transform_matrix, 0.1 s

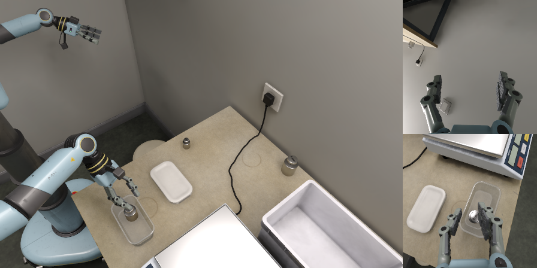R 251 -482 971, 22 -54 -82, -93 -37 0, 36. L 525 301 1019, 73 -49 -48, 40 87 -29, 104. Camera 170 -936 1803, 38 50 -78, 80 -61 1
right matrix: 0.303 -0.928 0.215 0.251 -0.758 -0.372 -0.536 -0.482 0.577 -0.001 -0.816 0.971; gripper: 0.036
left matrix: -0.558 0.399 0.728 0.525 -0.020 0.870 -0.492 0.301 -0.830 -0.289 -0.478 1.019; gripper: 0.104

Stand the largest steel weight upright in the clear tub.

right matrix: 0.322 -0.913 0.250 0.302 -0.724 -0.407 -0.557 -0.499 0.610 -0.002 -0.792 0.991; gripper: 0.059
left matrix: -0.559 0.399 0.727 0.525 -0.019 0.870 -0.492 0.301 -0.829 -0.289 -0.478 1.019
